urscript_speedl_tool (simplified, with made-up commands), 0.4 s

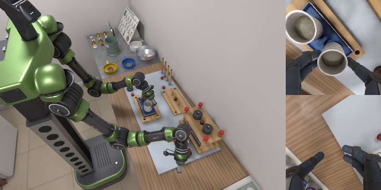R 157 954 316, 1 100 1, 9 -1 100, 40, tips 0 -29 146, 12 28 146, -12 29 147. L 3 969 742, -1 100 1, 87 1 -50, 52, tips 0 34 145, 12 -35 147, -12 -35 147. Base. Camera 1085, -3 76 65, 100 4 0

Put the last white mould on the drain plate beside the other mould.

right: speedl(in_tool([0.000, 0.000, 0.000, 0.00, 0.00, 0.00]), a=5)
right: rq_move(175)
right: set_thumb([0.000, 0.000, 0.000])
right: set_index([0.000, 0.000, 0.000])
right: set_middle([0.000, 0.000, 0.000])
left: speedl(in_tool([0.002, 0.002, 0.023, 0.00, 0.00, 0.00]), a=5)
left: rq_move(180)
left: set_thumb([0.000, 0.000, 0.000])
left: set_index([0.000, 0.000, 0.000])
left: set_middle([0.000, 0.000, 0.000])
set_base([0.000, 0.000, 0.000])
